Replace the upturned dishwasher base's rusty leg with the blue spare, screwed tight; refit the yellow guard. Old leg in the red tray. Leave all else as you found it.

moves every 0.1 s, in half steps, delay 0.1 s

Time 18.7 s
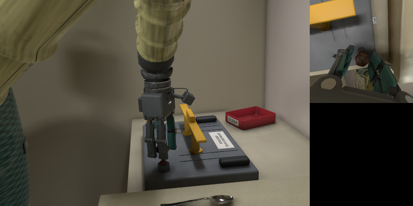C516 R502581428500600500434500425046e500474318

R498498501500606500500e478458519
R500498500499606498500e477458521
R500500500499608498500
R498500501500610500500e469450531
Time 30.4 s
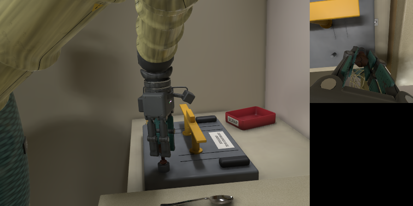C516 R502581427500600500496500400027e503480315

R499498503500394500500
R499498503500392500500e515534490
R499498503500394500500
R501498502500396500500e512530493
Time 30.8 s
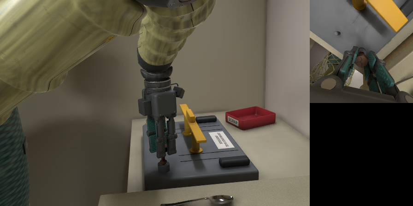C516 R502581428500600500569500427027e506488313

R501498502500416500500
R501498502500446500519
R501500502500472500500
hold
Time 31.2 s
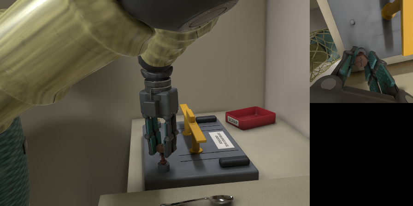C516 R502581428500600500590500456046e508491312

hold
hold
hold
R498498501500516500500
R498498501500536500500e498494501
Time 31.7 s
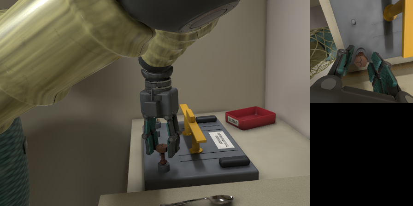C516 R502581428500600500589500455046e507491312

R498500501500564500500
R500500500500590500500e490476507
R500498500500604500500
R498498501500606500500e487470509
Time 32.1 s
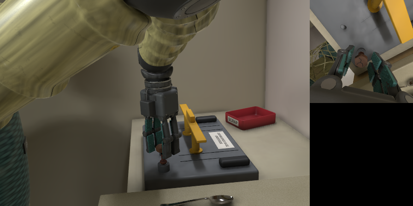C516 R502581427500600500544500410046e505486313

R498500501500606500500
R500500500498606501500e486468512
R498498501498608501500
R498498501500608500500e484464516
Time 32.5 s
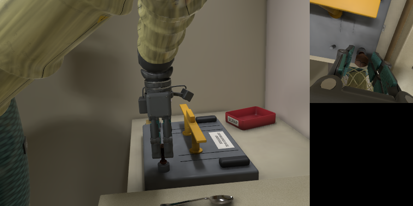C516 R502581428500600500477500403046e502479316

R498498501499606498500
R500500500500604500500e482464517
R501500502500606500500
R498498501500606500500e477460521
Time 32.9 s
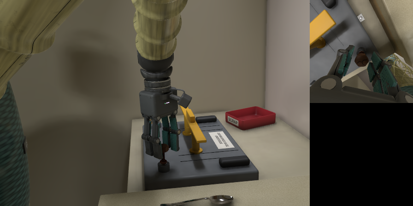C516 R502581428500600500409500458046e498470320

R498498501500606500500
R498498501500610500500e471454527
R500500500498612501500
R498500501498610501500e467448536
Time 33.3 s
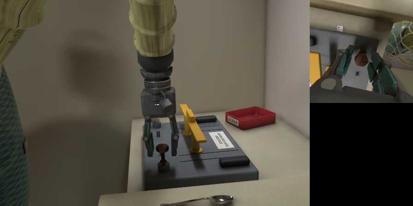C516 R502581428500600500404500528046e492460326

R498498501500610500500
R498498501499610498500e457442546
R500498500499612498500
R500500500500612500500e452442558
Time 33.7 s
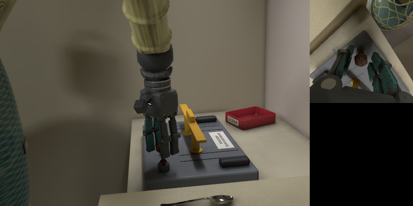C516 R501581428500600500466500594046e483447336

R500500500500612500500
R498500501500612500500e444446569
R498498501500612500500
R498498501500610500500e441454575
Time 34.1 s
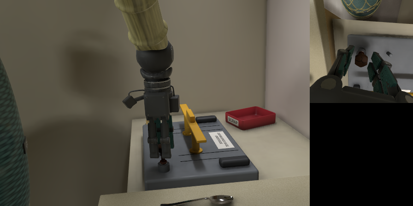C516 R501581428500600500539500592046e471435351

R500498500500596500500
R501500502500566500500
R501500502500536500500
R500500500500514500500
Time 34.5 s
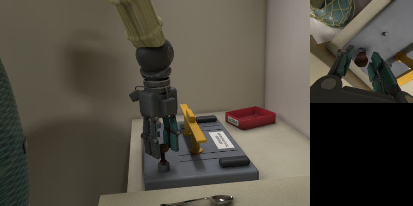C516 R501581428500600500585500553046e462429363

hold
hold
R500500500500498500460
R500500500500500500460
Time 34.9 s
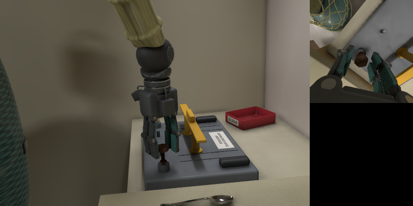C516 R501581428500600500586500550046e462429363

R500500500500500500460
R500498500500500500490
R500498500500500500490e503502496
R500498500500500500490e503502496
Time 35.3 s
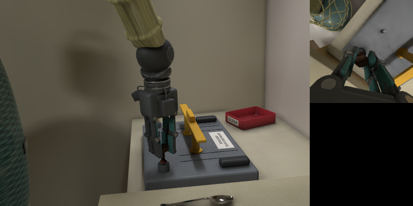C516 R501581428500600500586500550027e462429363

R500498500500492500500e505504493
R500498500500478500500e511508483
R500498500500454500500e526516463
R498498501500420500500e546530439
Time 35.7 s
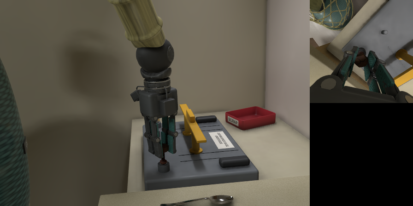C516 R501581428500600500576500565027e465431359

R500498500500398500500e558544423
R500498500500390500500e563552418
R501498502500388500500
R501496502501388502500e560560426
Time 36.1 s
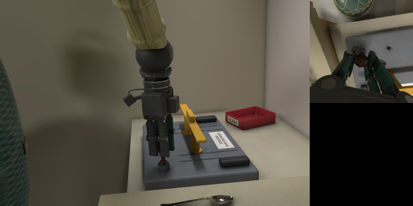C516 R501581427501600500517500599027e477441343

R501496502501388502500e556564431
R501496502501390502500e553566437
R502496504501390502500e549564444
R500496504501388502500e544562451
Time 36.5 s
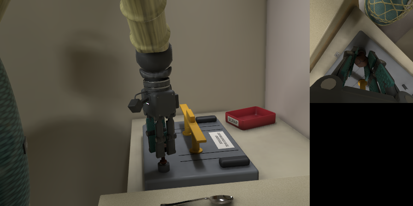C516 R501581427500600500439500579027e488454330

R500496504500386500500e540560456
R500494504500388500500
R500494504501390502500e533554468
R500494504500392500500
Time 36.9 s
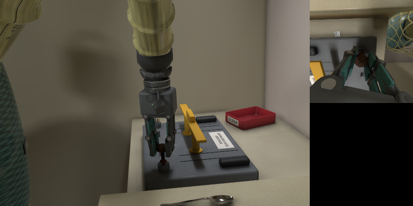C516 R502581427500600500400500507027e496466322

R500494504500392500500e527548474
R500494504501394502500
R498494505501394502500e522542481
R497494504500394500500
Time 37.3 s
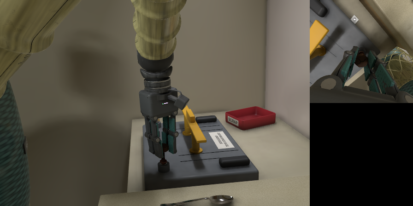C516 R502581427500600500425500433027e501475317

R497494504501392502500e518540483
R497492504500392500500
R497492504500394500500e516536487
R499492503500392500500e516538487
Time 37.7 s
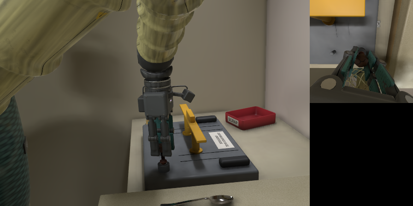C516 R502581427500600500506500400027e504483314

R499492503500394500500e513532491
R499492503500394500500e510526493
R498492501500394500500e509526491
R498492501500418500500e508520493
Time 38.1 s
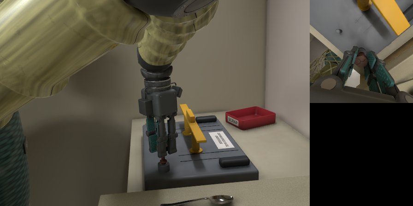C516 R502581428500600500569500428027e507490312

R498492501500446500500e504512495
R500492500500472500500e500504496
hold
hold
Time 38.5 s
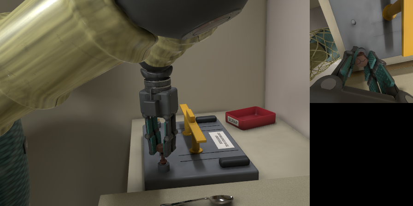C516 R502581428500600500590500456027e508492311

R500496500
R500500500500500500519
hold
hold
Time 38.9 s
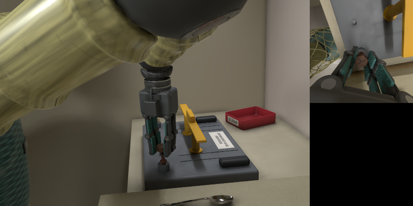C516 R502580428500600500590500457047e508492311

hold
R498500501500508500500
R498500501500536500500
R498500501498568501500e495484507
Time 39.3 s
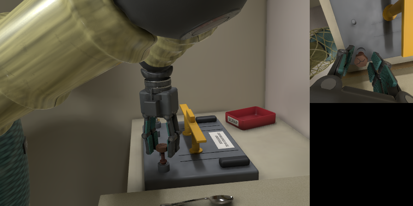C516 R502581428500600501587500451046e508491311

R498500501498590501500
R500500500500602500500e489474508
R498498501500604500500
R498498501500606500500e488470511
